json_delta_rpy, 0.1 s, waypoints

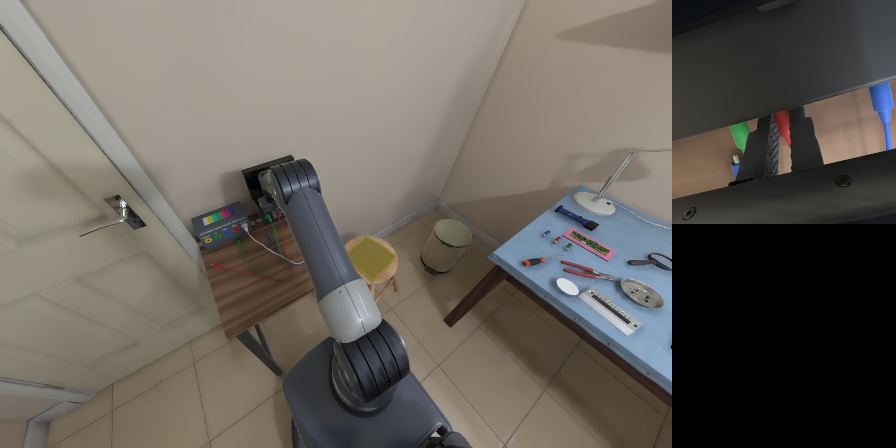R 728 -51 60, 26 -1 -96, 0 -100 1, 12. Base. Camera 10 110 743, 57 -37 -73, -54 -84 0

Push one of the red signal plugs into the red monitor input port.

{"arm": {"position": {"x": -2.8, "y": -0.6, "z": 0.0}, "rotation": {"roll": 0.1, "pitch": -0.3, "yaw": 0.0}, "grip": 0.21}, "base": {"forward": 0.2, "left": -0.1, "turn_left": 0.0}}
